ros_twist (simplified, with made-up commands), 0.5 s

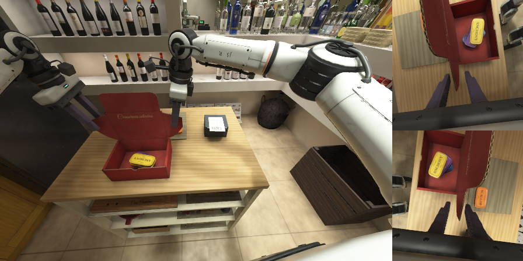R 568 -37 194, 14 18 -97, 98 -19 10, 38. L 623 252 190, 6 -23 -97, -98 18 -10, 39. Base. Head -14 42. Camera 151 -20 503, 72 -18 -67, -24 -97 0

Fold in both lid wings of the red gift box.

right_twist: {linear: {x: 0.000, y: -0.001, z: 0.000}, angular: {x: 0.01, y: 0.00, z: 0.00}}
right_gripper: {position: 0.000}
left_twist: {linear: {x: 0.001, y: 0.000, z: 0.000}, angular: {x: 0.01, y: 0.00, z: 0.00}}
left_gripper: {position: 0.000}
cmd_vel: {linear: {x: 0.000, y: 0.000}, angular: {z: 0.000}}
head: {pan: 0.00, tilt: 0.00}
